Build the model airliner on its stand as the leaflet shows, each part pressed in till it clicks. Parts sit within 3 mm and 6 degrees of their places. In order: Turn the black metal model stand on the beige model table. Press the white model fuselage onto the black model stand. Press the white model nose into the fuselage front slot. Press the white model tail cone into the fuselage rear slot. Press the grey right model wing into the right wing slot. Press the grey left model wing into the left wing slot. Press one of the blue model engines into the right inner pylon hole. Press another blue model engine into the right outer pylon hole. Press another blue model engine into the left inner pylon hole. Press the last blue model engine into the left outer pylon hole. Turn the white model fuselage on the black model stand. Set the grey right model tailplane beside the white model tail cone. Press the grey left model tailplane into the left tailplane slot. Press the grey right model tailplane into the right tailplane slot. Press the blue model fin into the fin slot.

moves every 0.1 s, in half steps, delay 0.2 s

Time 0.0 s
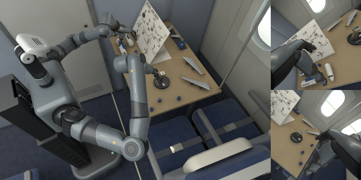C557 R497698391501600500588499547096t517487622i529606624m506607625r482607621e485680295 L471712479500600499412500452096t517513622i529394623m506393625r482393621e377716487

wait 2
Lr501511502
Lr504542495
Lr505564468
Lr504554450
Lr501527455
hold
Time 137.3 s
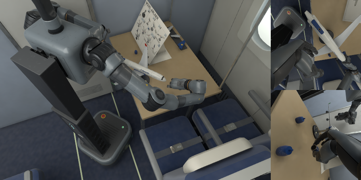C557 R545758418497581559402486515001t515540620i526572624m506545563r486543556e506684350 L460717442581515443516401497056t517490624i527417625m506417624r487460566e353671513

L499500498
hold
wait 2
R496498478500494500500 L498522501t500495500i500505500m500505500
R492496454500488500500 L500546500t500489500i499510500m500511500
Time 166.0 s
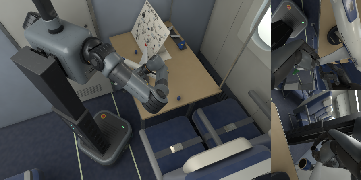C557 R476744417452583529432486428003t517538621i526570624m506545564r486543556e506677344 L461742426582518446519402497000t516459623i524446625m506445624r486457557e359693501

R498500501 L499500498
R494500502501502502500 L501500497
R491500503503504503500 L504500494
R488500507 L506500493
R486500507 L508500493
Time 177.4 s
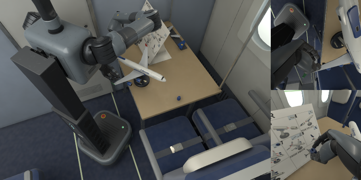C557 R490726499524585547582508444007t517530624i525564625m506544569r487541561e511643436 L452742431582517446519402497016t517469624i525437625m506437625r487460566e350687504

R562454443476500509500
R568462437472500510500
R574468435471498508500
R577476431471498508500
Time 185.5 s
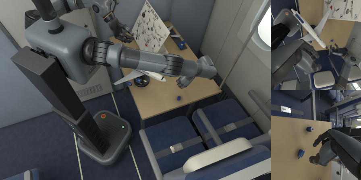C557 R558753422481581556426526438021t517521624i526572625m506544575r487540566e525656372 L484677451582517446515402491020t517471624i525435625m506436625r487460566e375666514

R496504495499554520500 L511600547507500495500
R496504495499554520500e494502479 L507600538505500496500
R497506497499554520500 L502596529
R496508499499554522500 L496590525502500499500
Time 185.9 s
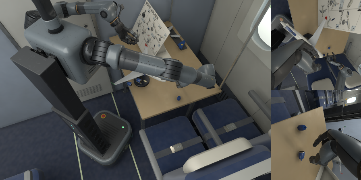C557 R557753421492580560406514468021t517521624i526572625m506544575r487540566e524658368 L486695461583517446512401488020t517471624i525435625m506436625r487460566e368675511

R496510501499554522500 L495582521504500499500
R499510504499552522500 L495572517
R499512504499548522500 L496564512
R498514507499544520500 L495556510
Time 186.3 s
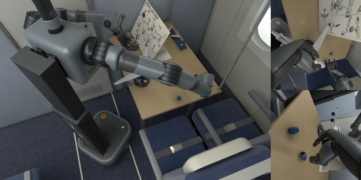C557 R557755421503580560400498508021t517521624i526572625m506544575r487540566e522659363 L486714466583517446511402485020t517471624i525435625m506436625r487460566e364682508

R499514509499536515500 L495554508
R501510508500526511500 L495552508501500497500
L495552510
R498502501501504502500 L497548510
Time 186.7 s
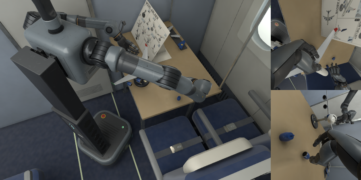C557 R558758423510582557409485539021t517521624i526572625m506544575r487540566e521661361 L485728469583517446510402485020t517471624i525435625m506436625r487460566e362687505

L498546507
L499544504502500499500
L501540502
L503532501502498499500
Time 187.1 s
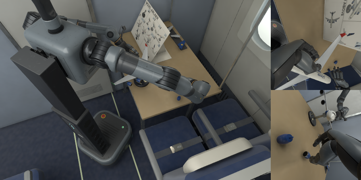C557 R558759423511582557410484540021t517521624i526572625m506544575r487540566e521661361 L484738470583516446509402485020t517471624i525435625m506436625r487460566e362691502

L501518502
L500506500
hold
hold
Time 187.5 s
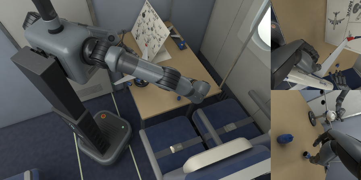C557 R558759423511581557410484540021t517521624i526572625m506544575r487540566e521661361 L485743471583516447509402484020t517471624i525435625m506436625r487460566e362692501

R504514505501498497500
R508530510
R507534512501500497500
R507528512501500497500
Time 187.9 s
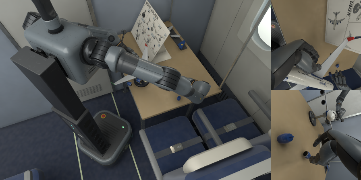C557 R558761424511581557409484539021t517521624i526572625m506544575r487540566e521665363 L485743471583516447509402484020t517471624i525435625m506436625r487460566e362692501

R504522511
R502518510t500504500i500496500
R503512508t500506500i499494500
R502506506499500498500
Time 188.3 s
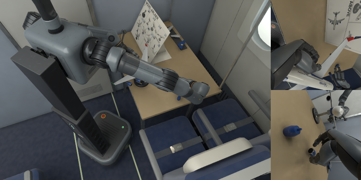C557 R559767426512581558409485539020t517521624i526572625m506544575r487540566e520671366 L485743471583517447509402484020t517471624i525435625m506436625r487460566e362692501

Rt500505500i499494500
R500500500t500505500i499494500
Ri499494500
Rt501510497i499488496m500500499
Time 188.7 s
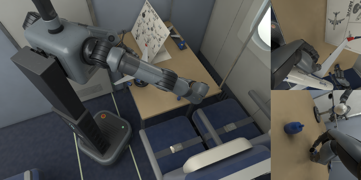C557 R560768427512581558409486539010t517527624i525564626m506544575r487540566e520671367 L485743471583517447509402484020t517471624i525435625m506436625r487460566e362692501

Rt504532487i497468484m500500497r500500498
Rt508549471i496454467r500500497
Rt510553466i496452462m500500497
R500498500t514553466i496451461m500500497r500500497
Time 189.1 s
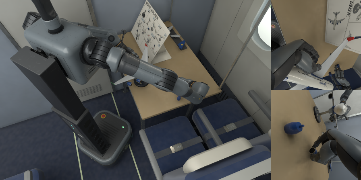C557 R560768427512581558409486539006t512530623i525561625m506544573r487540565e520671367 L485743471583517447509402484020t517471624i525435625m506436625r487460566e362692501

R500490500t519548468i496450460m500500497r500500497
R500482500t523543472i496448459m500500497
R498470501t524540474i496446458m500500497r500500497e509468490
R498462501e509458488
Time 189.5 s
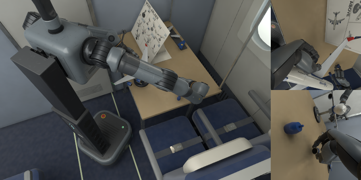C557 R560766427512581558409486539000t503541618i525565625m506544569r487540561e520670366 L485743471583517447509402484020t517471624i525435625m506436625r487460566e362692501

R500460500i496445457m500500497r500501497
R500466500t524540473m500500497
R500478500
Ri497444456m500501498r500501498
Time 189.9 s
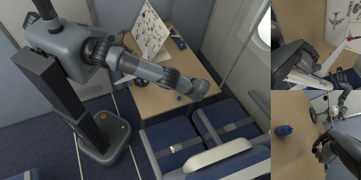C557 R560758427513581558409486539000t506540619i525566625m506544566r487541558e522662363 L485743471583516447509402484020t517471624i525435625m506436625r487460566e362692501

Ri497442455
Rt517540473i497441454r500501499
R498496501501498502500
R494478502503490501500 L501498502500502500500
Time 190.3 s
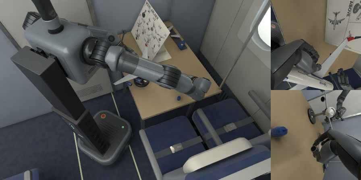C557 R560757427512581558409486539002t514539620i526570625m506545564r487542556e522661363 L485743471583517447509402484020t517471624i525435625m506436625r487460566e362692501

R488456509505480502500t513540474i497439455 L501496502498502501500
R473436520506466504500
R455428534507456506500
R439432542504450505500t508538474i497438455
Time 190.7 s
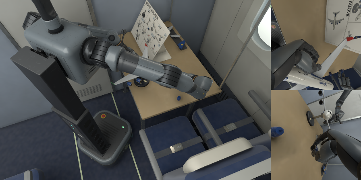C557 R557751428505579561406484529002t520540621i526572624m506545564r486542556e523657364 L485742471583516446509402484020t517471624i525435625m506436625r487460566e362692501

R427440546504448505500
R422450543503446503500
R420458542503442501500
R421472540499442498500
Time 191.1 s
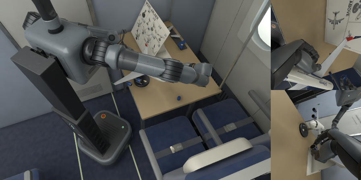C557 R543737437480577560402480493002t521540621i526573624m506545564r486543556e524652368 L485742471583516446509402485020t517471624i525435625m506436625r487460566e362692501

R424488536499444496500
R428506535498446494500t506537475i496437455
R435522532495450493500
R450538527495460493500e505522560
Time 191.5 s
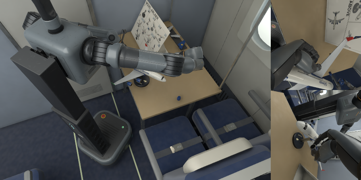C557 R526733444459578547413483454002t521540621i526573624m506545564r486543556e526653377 L485742471583516446509402485020t517471624i525435625m506436625r487460566e362692501

R463546522495472493500
R473542519497480492500
R478532515498484494500
R486516507
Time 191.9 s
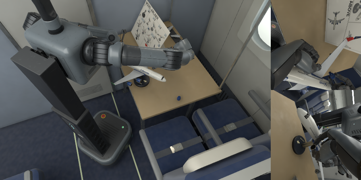C557 R515741450453582533428485433002t518541620i526573624m506545564r486543556e526658388 L485742471583516446509402485020t517471624i525435625m506436625r487460566e362693501

R494504502
R500500500500500500500
hold
R501500502500498500500 L501500497
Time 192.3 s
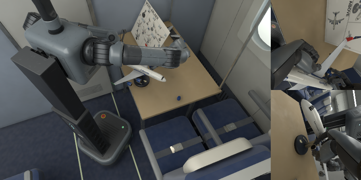C557 R513744451452583529431486429002t518541620i526573624m506545564r486543556e526660390 L485742471583516446509402485020t517471624i525435625m506436625r487460566e362693501

R501500508499492498500 L514500491
R504502516499488496500 L526500484500502500500
R502502512497490497500t509536477i496437455 L529500481
L526500484499500503500
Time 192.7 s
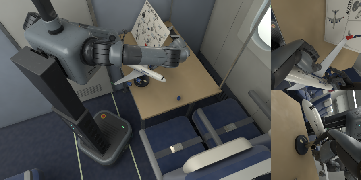C557 R513744453452584526435486425002t518541620i526573624m506545564r486543556e526661393 L488742469582516446509402485020t517471624i525435625m506436625r487460566e365693501

L522500485
L517500487500500500500t500496500i500504500m500504500
R500498500 L511498490t500494500i499506500m500506500
L505500496
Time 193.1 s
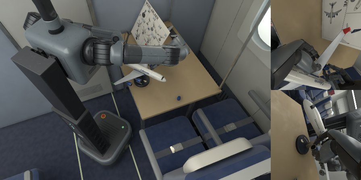C557 R514745453452584525436486424002t518541620i526573624m506545564r486543556e526661394 L493742466582517446510402485019t517471624i525436625m506436625r487460566e371693500

L502500499t500495500i499506500m500506500
Lt500495500i499506500m500506500
Lt500495500i499506500m500506500
R499500498 Lt500495500i499506499m500502499
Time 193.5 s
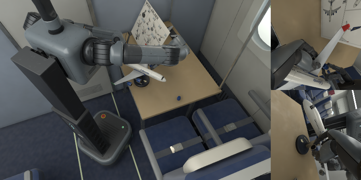C557 R514744453452584525436486424002t518541620i526573624m506545564r486543556e526661394 L494742465582517446510402485004t517464624i524443625m506444626r487460566e372694499

Lt501489496i499507497m500507496
Lt505468484i499517492m500517490r500500498
Lt509453467i498527485m500526483r500500497
Lt510450462i498530482m500528480
Li497531482m500529480r500500497
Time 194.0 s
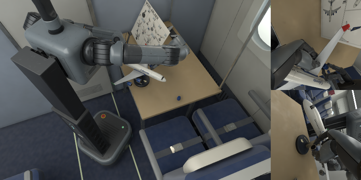C557 R514745453452584525436486424002t518541620i526573624m506545564r486543556e526661394 L494742465582516446510402485000t516461623i524445625m506445625r487460566e372694499

Lr500500497
Lt511452464
Lr500500497
hold
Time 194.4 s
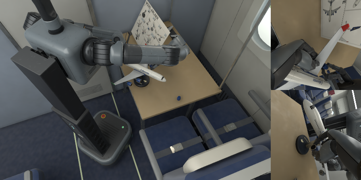C557 R514745453452584525436486424002t518541620i526573624m506545564r486543556e526661394 L494742465582517446510402485000t515460622i524445625m506445625r487459561e372693499

hold
R496498501499502498500t509535478 Lr500499498
R495498504
R493498505
R489500506 Lt512452464r500499498
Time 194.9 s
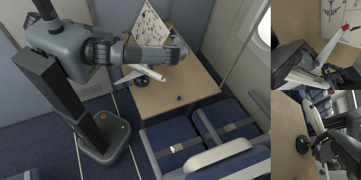C557 R513744454453585525435486425002t518540621i526573624m506545564r486543556e526661394 L494742465582517446510402485000t515460623i524445625m506445625r487459558e372693499

R489500506
R489500506
hold
hold
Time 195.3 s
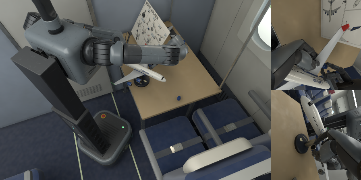C557 R511744455453585525435486425002t518540621i526573624m506545564r486543556e526661395 L494742465582517446510402485000t516460623i524445625m506446625r486458556e372693499

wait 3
R498500501
hold
hold
R492500503 L501500497
R489500506500502500500 L505500496
R486500507t508535479i496438454 L507500495
R484500510 L510500492
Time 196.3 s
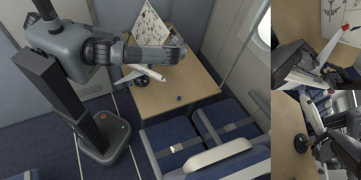C557 R511744455453585525435486425002t519540621i526573624m506545564r486543556e526661395 L494742465582517446510402485000t516460623i524445625m506446625r486458556e372693499

R484502510 L512500491
R483502511
R481502513t506542470i494440462 L513500489t511451463m500528481r500499500
L515500488
hold
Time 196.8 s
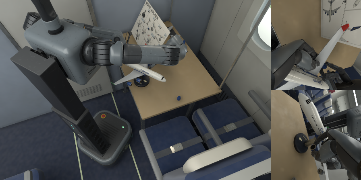C557 R510744455454585525435486426002t519540621i526572624m506545564r486543556e526661395 L494742465582517446510402485000t516460623i524445625m506446625r486458556e372693499

L513500489
R484500508 L510500492
R489500504 L506500493
R492500501 L501500497
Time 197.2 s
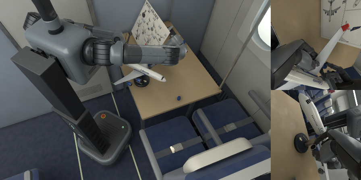C557 R511745455454585524435486426001t517541620i526573624m506545564r486543556e526661395 L494742465582517446511402485000t515460623i524445625m506446625r486457556e372693500

R496500499 L499500498
R497500499 L498500501
R497500499 L496500501
hold
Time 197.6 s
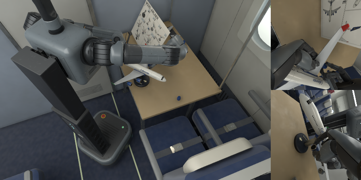C557 R511745455453585525435485426001t516542620i526573624m506545564r486543556e526661395 L494742465582517446510402485000t515460623i524445625m506446625r486457556e372693500

hold
R499498496
hold
Rt507532481i495450476 Lt508460476i498524488m500522486
Rt502512495i498481496 Lt502485494i499508497m500508496
Rt500499500i500501500 Lt500501500i500499500m500499500
Lt500501500i500499500m500499500
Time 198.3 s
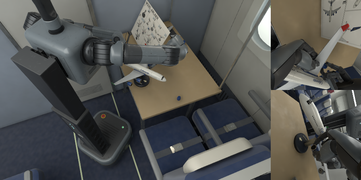C557 R511744455453585525434485426002t515540621i526572625m506545564r486543556e526661395 L493742465582517446510402485000t515460623i524445625m506445625r486457556e371693500

Rt500501499i500504500 Lt500501500i500498500m500498500
Rt500500499i500503500 Lt500501499i500498499m500498499
Ri500503500 Lt500504499i501495499m500495499r500501502
Ri500501500 Lt501507500i501493500m500493500r500501505
